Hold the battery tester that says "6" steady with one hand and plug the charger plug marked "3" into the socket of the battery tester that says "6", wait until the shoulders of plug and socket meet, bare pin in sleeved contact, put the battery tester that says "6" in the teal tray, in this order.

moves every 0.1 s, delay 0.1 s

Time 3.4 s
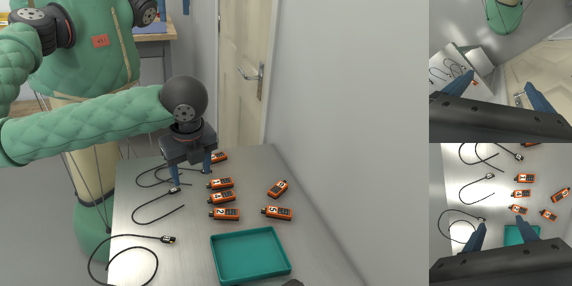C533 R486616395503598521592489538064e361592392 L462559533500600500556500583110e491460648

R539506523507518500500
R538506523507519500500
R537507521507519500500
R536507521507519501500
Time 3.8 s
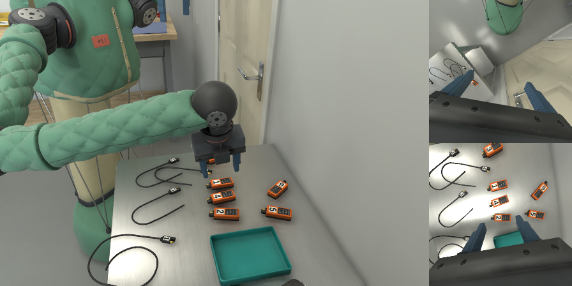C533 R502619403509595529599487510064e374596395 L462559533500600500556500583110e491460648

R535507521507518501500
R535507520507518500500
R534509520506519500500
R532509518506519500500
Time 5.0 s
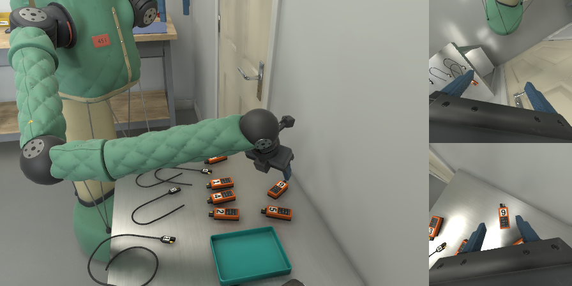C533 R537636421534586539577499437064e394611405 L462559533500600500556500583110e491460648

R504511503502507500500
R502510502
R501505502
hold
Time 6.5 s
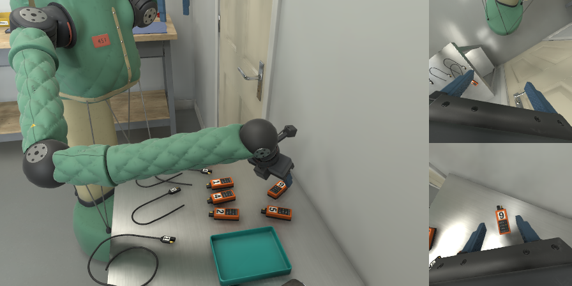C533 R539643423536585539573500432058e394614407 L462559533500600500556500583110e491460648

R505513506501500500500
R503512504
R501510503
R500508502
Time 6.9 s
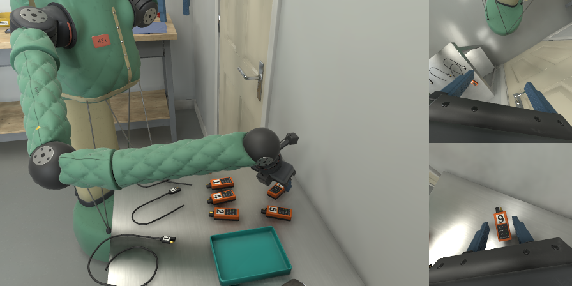C533 R541649424536585539573501432050e395617408 L462559533500600500556500583110e491460648

R500507502
R500506501
R500504501
hold
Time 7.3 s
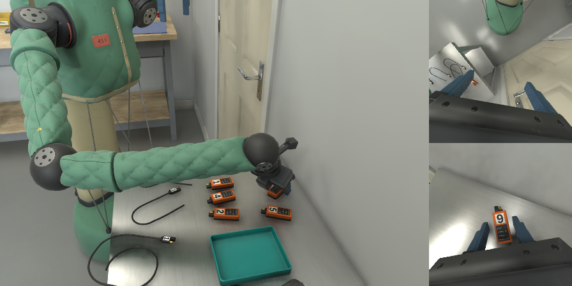C533 R541652424536585539573501432050e395618409 L462559533500600500556500583110e491460648

hold
R499498501499500500460
R499498501499500500460
R500498501500500500460
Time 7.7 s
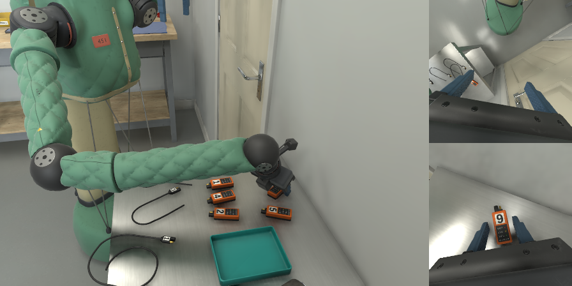C533 R541652425536585539573500432046e395618409 L462559533500600500556500583110e491460648

R500498501500500500460
R500498501500500500471
hold
hold
hold
R499498501
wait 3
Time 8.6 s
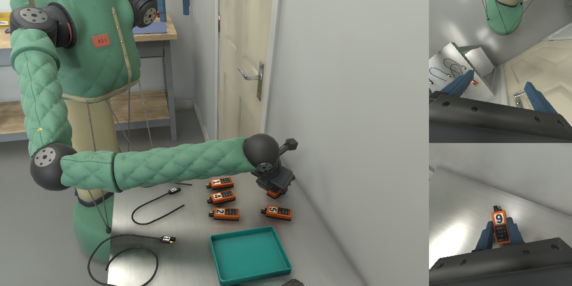C533 R541652424536585539573500432029e396618409 L462559533500600500556500583110e491460648

R499496501 L495499497500499500460e512507489
R498492500 L488501492500498500460e520512480
R496486498 L479503481500497499460e528516464
R495481497501500499500 L472505471500495499460e529516449
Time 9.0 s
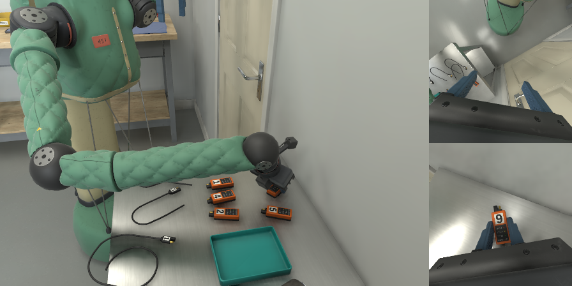C533 R540649424536585539573500432029e395617408 L458559529501600500554499584076e495462642

R500500500500500500500 L501499501500500500474
hold
R502507505
hold
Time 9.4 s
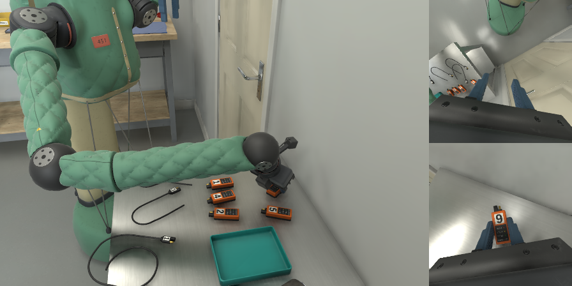C533 R541650424536585539573501432029e395617408 L458559529501600500554499584050e495462643

hold
L500499501
L501500500
L501499497500499500500
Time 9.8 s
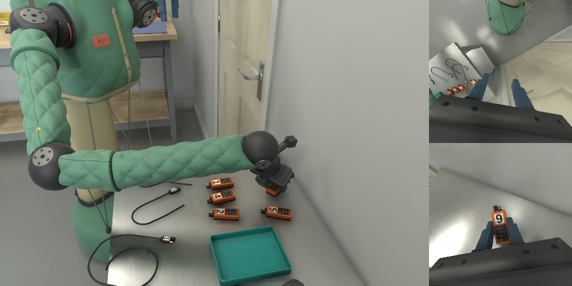C533 R540650424536585539573500432029e395617408 L458559529501600500554499584050e495462642

L501498494500497500500
L502497489500495499500e505501482
R499498500 L503497485501493499500e505501477
L504496479501492498500e504500471
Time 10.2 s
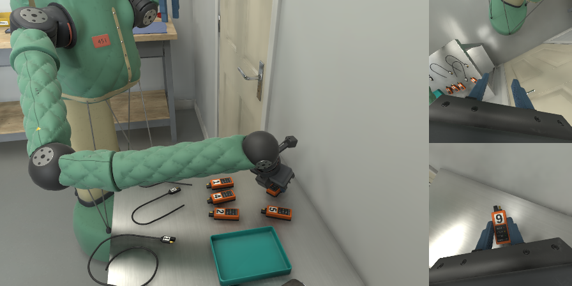C533 R540650424536585539573500432029e395617408 L459558524501600501548498588050e495461637

L505496474501490498500e503500466
L505496470501488498500e502500462
L504497467501487498500e501500458
L504498464501486497500e501501454
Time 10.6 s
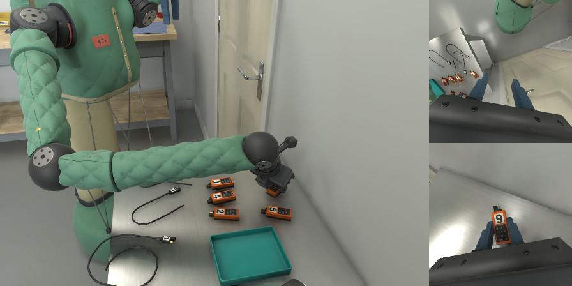C533 R541650424536585539573500432029e395617408 L462557511504600504533495594050e494460624

L503499459501485497500e500503449
L502500456501484497500e498505447
L501501456500484496500e497506447
L499502454500484496500e496508445
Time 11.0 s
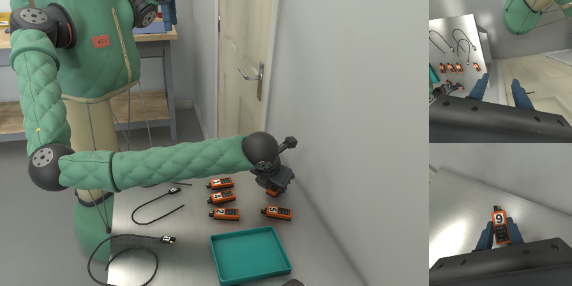C533 R540650424536585539573500432029e395617408 L463558490508599507507492599050e491460604

L497503453500483496500e495510443
L495505453499483496500e493513443
L493506452499483496500e492515443
L491508453499484496500e491517443
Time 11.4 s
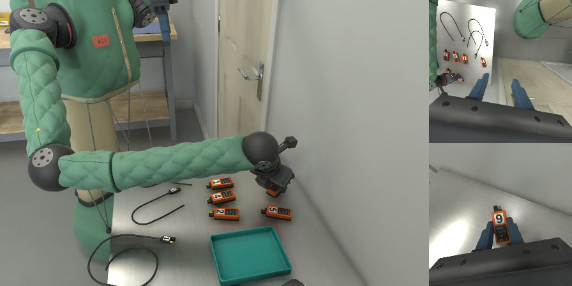C533 R540650424536585539573500432029e395617408 L461560472511599510485492599050e486462582

L490509455499484496500e490518445
L488510457499484496500e489520447
L487510460498486496500e489521450
L486510463498487496500e488522453
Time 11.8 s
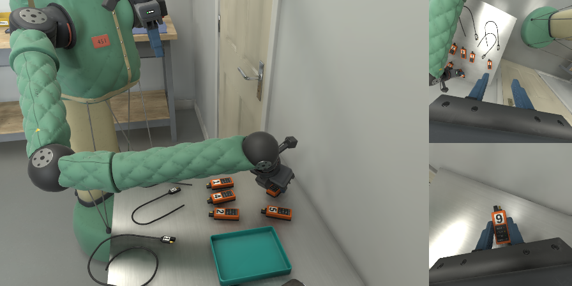C533 R540650424536585539573500432029e395617408 L456565453514598512463494593050e480468563

L486510467498488497500e488522457
L486510471498489497500e489522461
L486508474498490498500e490521464
L487507478498491498500e492519469
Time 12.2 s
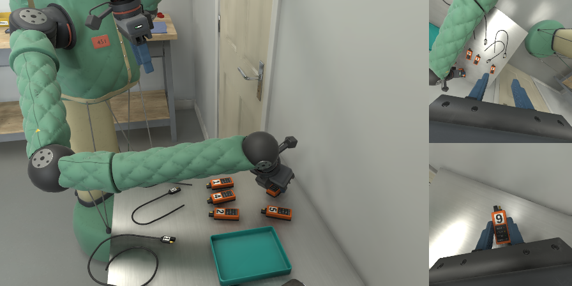C533 R540650424536585539573500432029e395617408 L450569439516598513448497585050e474474549

R500498502 L488506482499492498500e492519472
L491505487499495499500
L493503491499496499500
L496501495
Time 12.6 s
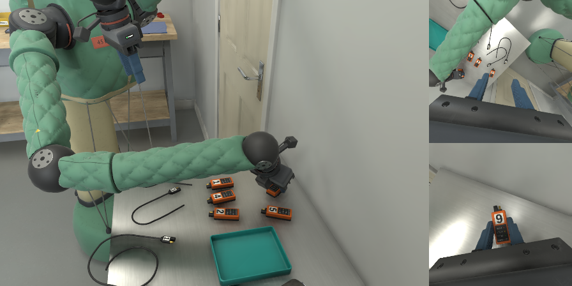C533 R541650424536585539573500432029e395617408 L446572432516598513440499580050e470477542

L498499499
hold
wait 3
L499498503
L499497503
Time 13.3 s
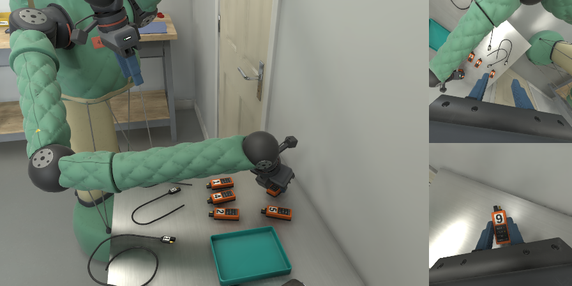C533 R541650424536585539573500432029e395617408 L446572432517598513440500580050e470477542

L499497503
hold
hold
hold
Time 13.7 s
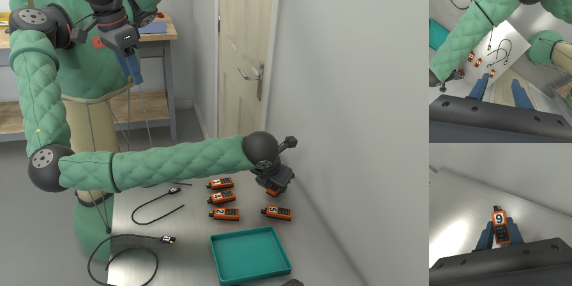C533 R541650424536585539573500432029e395617408 L446572432517598513440500580050e470477542

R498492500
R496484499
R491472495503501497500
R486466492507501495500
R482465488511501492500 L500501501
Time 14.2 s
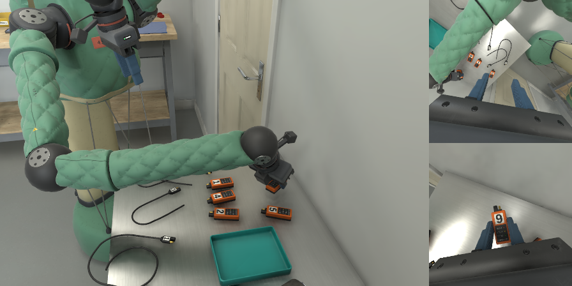C533 R538643422538583541573500431030e391615406 L446572432517598513440500580050e470477542

R480467486514501489500 L501505500
R478470484515502487500 L503512500
R477473483516502487500 L505517499
R477476482516501487500 L507521498
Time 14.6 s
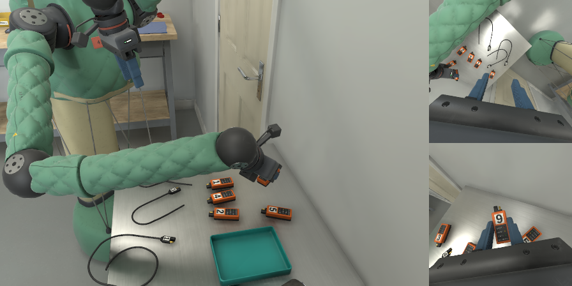C533 R529630416551566554571502430029e377620403 L446576432517598513440500580050e471480540

R477478481515501487500 L508524497
R474479479515502487500 L509528496e506523481
R474480480516502488500 L509529495e504523481
R473480478516501488500 L510531495e505526480
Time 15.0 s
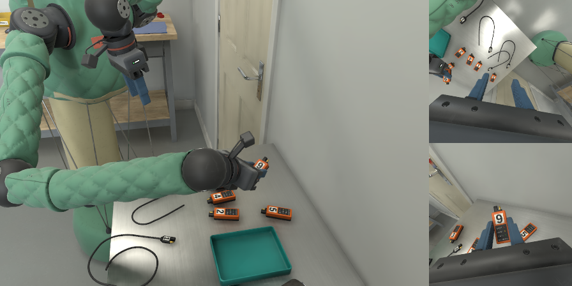C533 R519621407563543565570505429029e365627404 L450587429517598513440500580050e473485536

R472481477516501487500 L511533495e507529480
R472482477516502487500 L512533494e512533481
R471482476516502487500 L512535494e520542481
R471482476515501487500 L511535494e519543481
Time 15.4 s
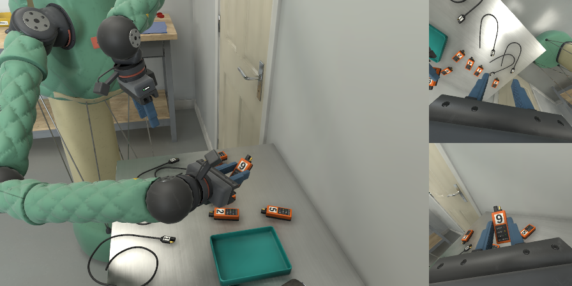C533 R507614397570516570570508429029e355635407 L455602426517598513440500580050e478496531

R470483475515501487500 L511536495e511538481
R468483474516502487500 L509536495e509538482
R467483473516502488500 L507534495e516546484
R467482472516501488500 L508534496499499500500
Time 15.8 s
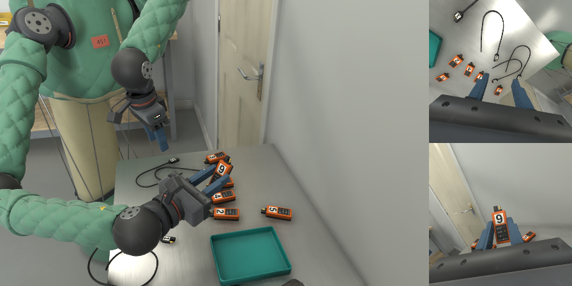C533 R494607385572488569570511429029e348644412 L459617423517598513440500580050e484509526

R467481472516501487500 L508534498
R467482472515501487500 L505532498e510541487
R463480470515502487500 L503531499e512545488
R463479469515502487500 L503528500
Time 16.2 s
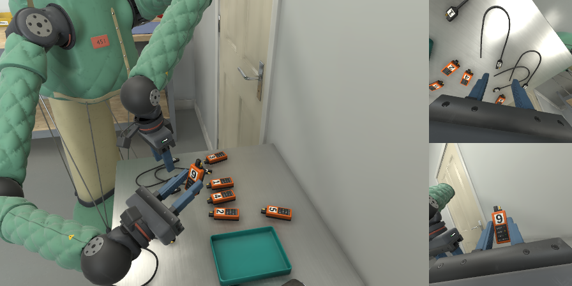C533 R480600373568460561571514431029e345651417 L462632421516598513439500579050e490523523

R465480470515501488500 L501523501
R468481473513501489500 L500516501
R474482479510501491500 L500508501e503524493
R482487486507501494500 L500503502
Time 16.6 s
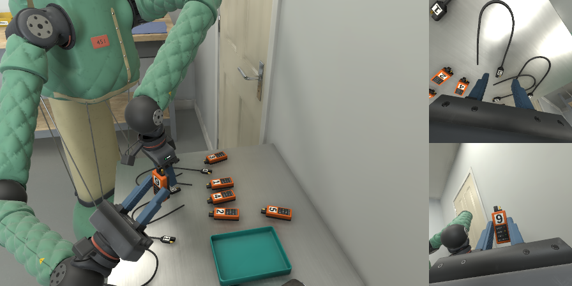C533 R466592360562439550571516432029e345655420 L462641421516598513439500579050e491529522

R489491492504500497500
R495494497 L500498501
R498496500501500499500
hold
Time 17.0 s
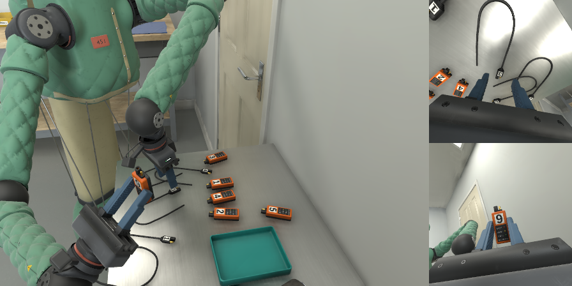C533 R462590356559434547572516433029e345656421 L462642421516598512439500579050e492530522

hold
hold
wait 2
R500498503
hold
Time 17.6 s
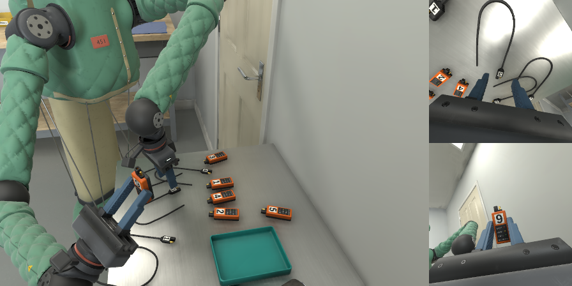C533 R462590357559434546572517433029e345656421 L462642421516598512439500579050e492530522

R500498502
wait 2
L500505502499501501486
L500511502498502502500
L501514503498503503500
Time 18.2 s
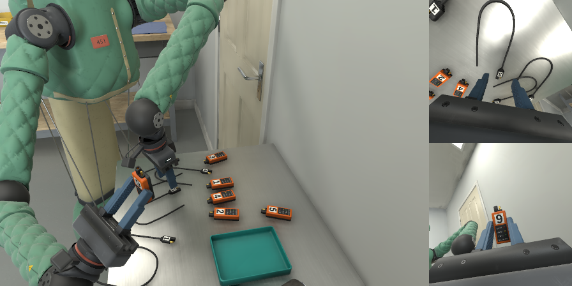C533 R462590357559434546572517433029e345656421 L462644421515598511440500580050e493532522

L501513502498502502500
L501511502499501501500
L499509502
L500508502
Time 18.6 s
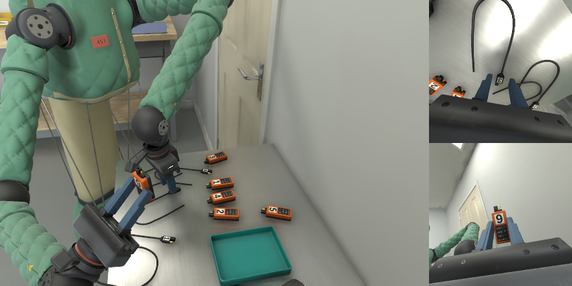C533 R462590357559434546572517432029e345656421 L463650421513599509442500582036e495536522

L500508502
L500506502e496511494
L500504501
hold
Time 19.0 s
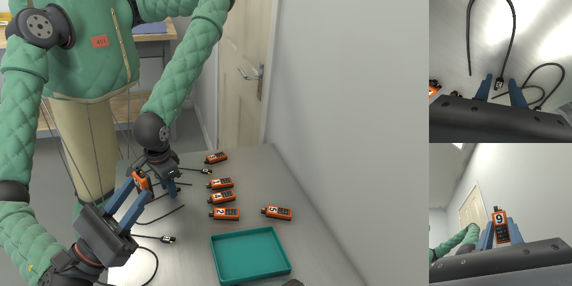C533 R462590357559434546572517433029e345656421 L463653422513599509442500582036e495537522

hold
L500498502499500500464
hold
hold
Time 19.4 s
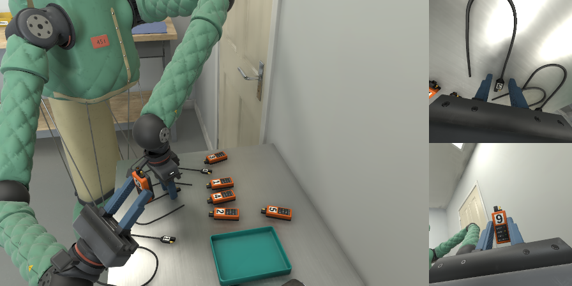C533 R462590357559434546572517433029e345656421 L463654422513599509442500582027e495537522

L499498501
hold
hold
hold
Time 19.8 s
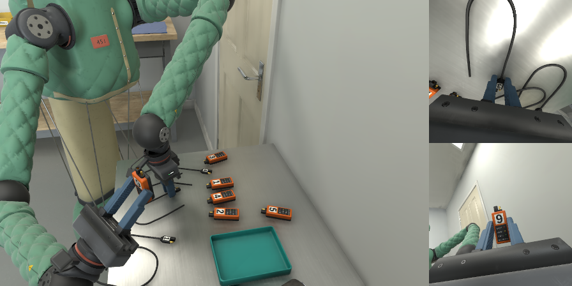C533 R462590357559434546572517433029e345656421 L463654421513599509442500582017e495537522

L500492501
L499484499
L498470496
L496459494e493491497
L496452490e490488496
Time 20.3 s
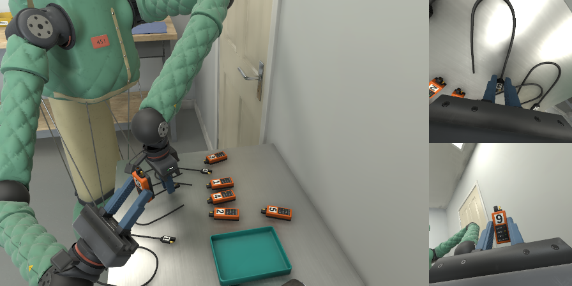C533 R462590357559434546572517433029e345656421 L462645420513599509442501581017e494532523

L496449487500500501500e488489494
L496447483498499504500e492493496
L495448481495498507500e498498499
L495448479493497510500e503503501
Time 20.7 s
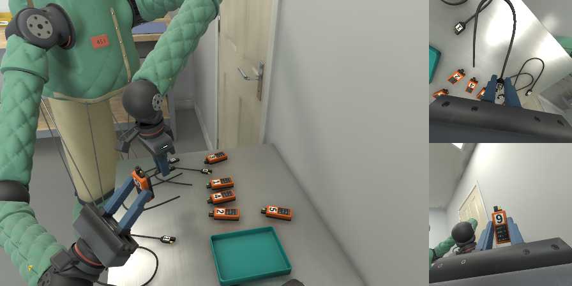C533 R462590357559434546572517433029e345656421 L460625413510599507441500581017e492524524

R500497502 L494449477491497512500e505507501
L494452475490497514500e505510500
L493453473489496515500
R499498502 L494457474489496515500
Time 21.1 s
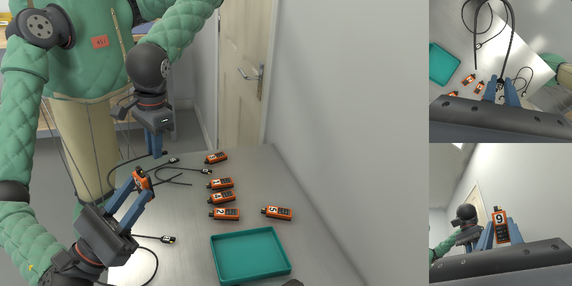C533 R462590357559434546572517432029e345656421 L458602401489599493437499578017e496524527

R498498504 L494461474489496515500
R497497506 L495465475489496516500
R495496508 L495466476488496516500e503522494
R494496509499500501500 L496469477488496515500
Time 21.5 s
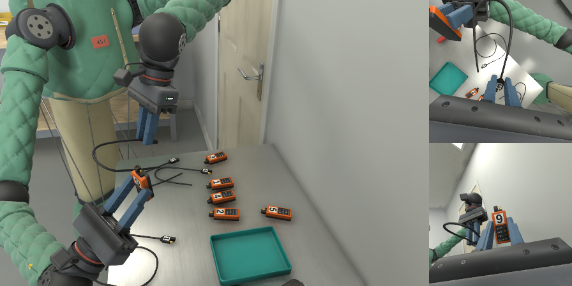C533 R461589358559434546572517432029e344657422 L456587390468592477433496575017e499530528

R494497510 L495469477488496515500
R493496511 L495473478489496516500
R493496512 L496476478489496515500
R493497513 L497478479489496515500
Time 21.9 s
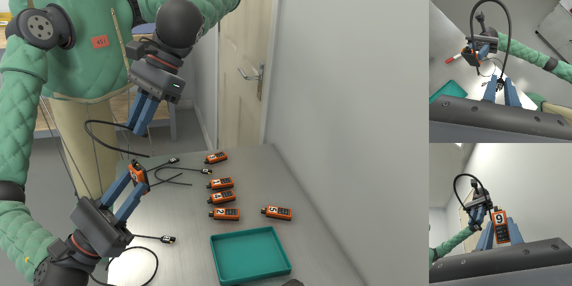C533 R459589362560435547572517432029e339658423 L454577381453580463431493572017e502537528

R493497513 L497480480488496515500e498531490
R492496513 L498483482488496516500e498533489
R492496512 L498485483489496516500
R493496512 L499489485489496516500
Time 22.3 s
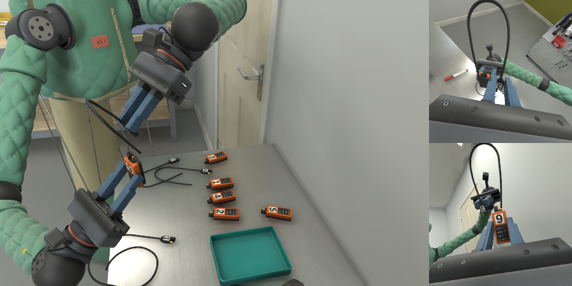C533 R456588366560435547572517432029e335660425 L453569372440561448429488569017e504548527

R494496511500499501500 L500493487489496515500
R495497509 L501498490490496513500
R496497506 L500501494492497510500
L500502498494498507500
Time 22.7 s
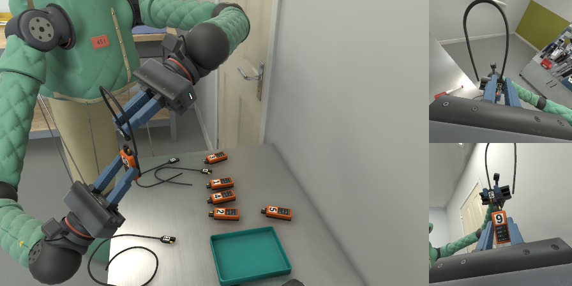C533 R454588370560435547572518433029e332661426 L454568366433540438428483567017e506562527

L500501500497499505500
R499498502 L500499501498499502500
L499499502499500501500
hold
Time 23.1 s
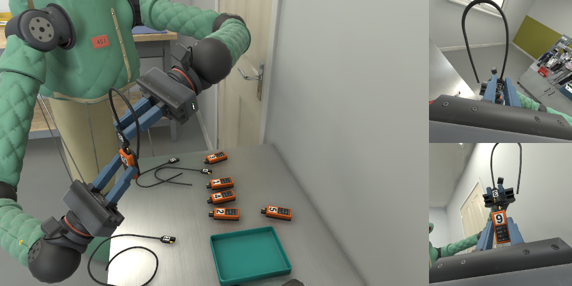C533 R453588370560435547572518433029e332661426 L454569365432533435428482567017e506566527

hold
hold
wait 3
L500497502
hold
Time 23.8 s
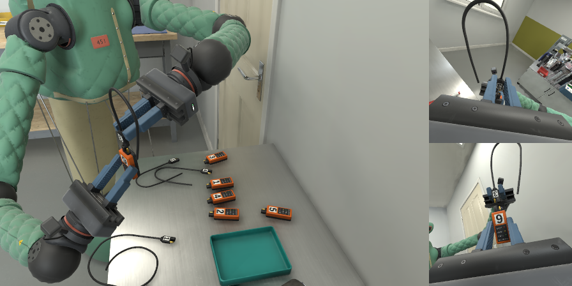C533 R453588370560435547572518433029e332661426 L454569365431533435428482567017e506567527

hold
L499498502
hold
L499499503498499501500
L500500504497499502500
L500501504
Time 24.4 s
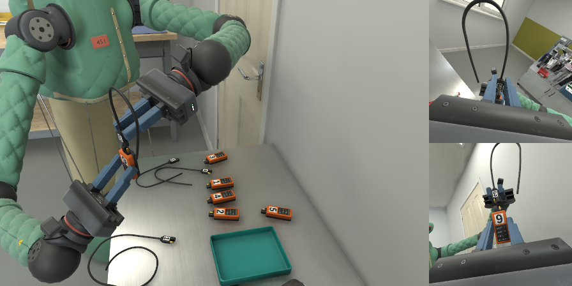C533 R453588370560435547572518433029e332661426 L454569366431531434428482567017e507568528

L500502504
L499502503
L499502503
L499502503
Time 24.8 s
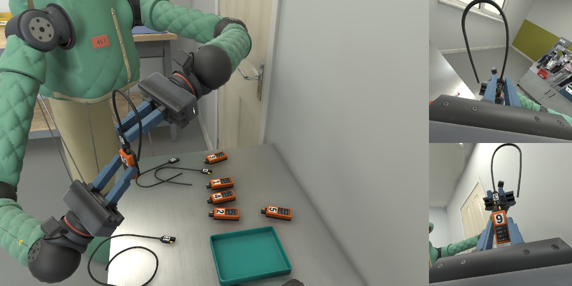C533 R453588370560435547572518433029e332661426 L454571366431530434428482567017e508570528

L499502503
L500501503
L499500503500500500500
hold
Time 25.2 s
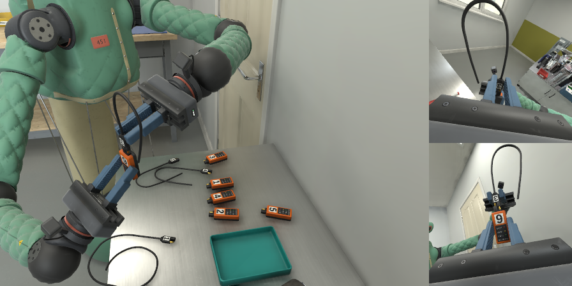C533 R453588370560435547572518433029e332661426 L454572367431530434428482567017e508571529

L499499502
hold
L500502503
L500505503
L500506504
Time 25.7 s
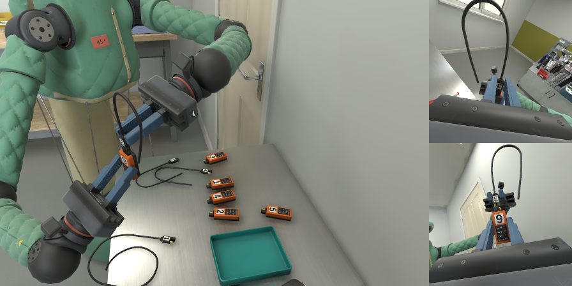C533 R453588370560436548572518433029e331661426 L454573367431529434428482567017e508572529

L499508504e494505495
L499509504
R499493501501501499500 L499509504
L499508504
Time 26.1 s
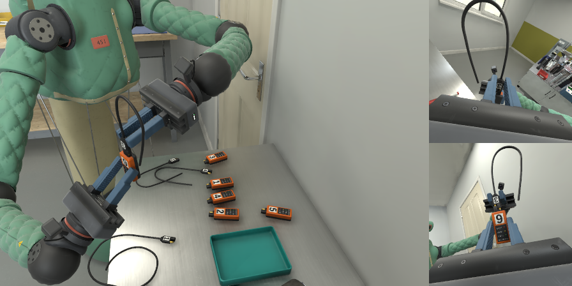C533 R453589371560436548572517433029e331661426 L454574367431528433428482567017e509573530

hold
L499501502
L499496501
L499493500
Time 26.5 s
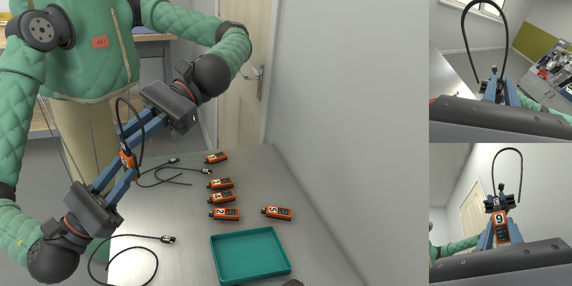C533 R453588370560436547572518432029e331661426 L454574367431529434428482567017e509572529

L500492500
L500493501
hold
hold
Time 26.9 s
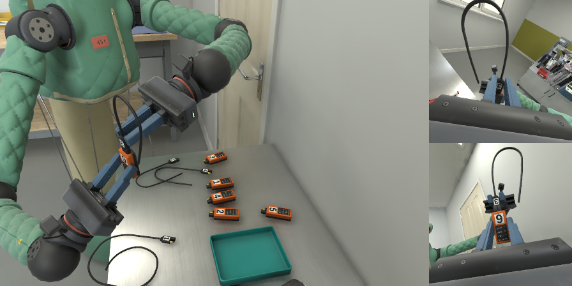C533 R453587370560435546571518432029e332661426 L454572367431530434428482567017e508570529

hold
L499498502500500500500
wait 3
L500497502500500500529
hold
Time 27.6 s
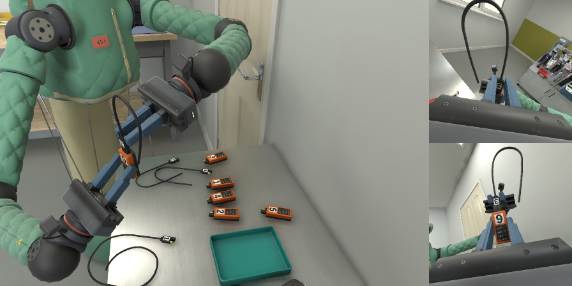C533 R453587370560435546572518432029e332662426 L454573367431531434428482567017e508570529

hold
hold
hold
L501496504
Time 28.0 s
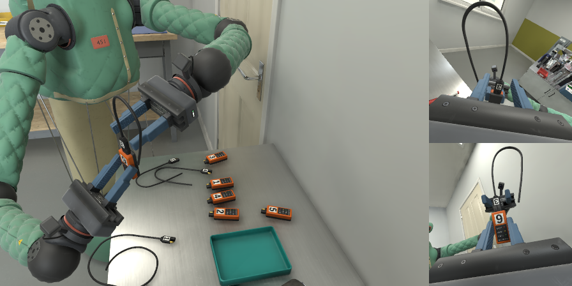C533 R453588370560435547572518432029e332661426 L454572367431531434428482567046e508570529

L504493506
R500498499 L507487510501500499500
R501498494498500501500 L507480514503500497500
R503500491495500505500 L502475514505500494500
